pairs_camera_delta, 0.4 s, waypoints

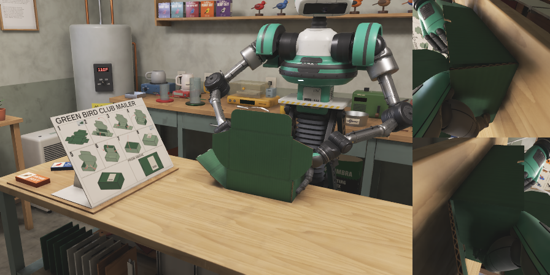R 96 138 1294, -37 76 -54, 89 12 -44, 0, tips 15 43 123, 20 55 126, 3 55 125, -13 54 122, -30 53 109. L 291 171 1197, -36 84 -42, 88 15 -45, 6, tips 14 -37 123, 20 -58 124, 5 -57 125, -12 -59 121, -27 -59 109. Base. Camera 522, 0 -96 -28

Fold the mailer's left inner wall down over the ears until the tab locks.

R: position x=+2 y=+4 z=+0 rotation rx=-0.4 ry=-0.2 rz=+0.0 thumb thumb_x=+0 thumb_y=+25 thumb_z=-12 index index_x=+0 index_y=-21 index_z=-10 middle middle_x=+1 middle_y=-7 middle_z=-3 ring ring_x=+1 ring_y=-3 ring_z=-1 little little_x=+1 little_y=-1 little_z=+0 | L: position x=+0 y=+10 z=+0 rotation rx=-1.2 ry=+0.5 rz=+0.4 grip=-5 thumb thumb_x=+2 thumb_y=-8 thumb_z=-3 index index_x=+0 index_y=+2 index_z=-1 middle middle_x=+0 middle_y=+3 middle_z=-1 ring ring_x=+0 ring_y=+0 ring_z=+0 little little_x=+0 little_y=+1 little_z=-1 | base forward=+0 left=+0 turn_left=+0.0
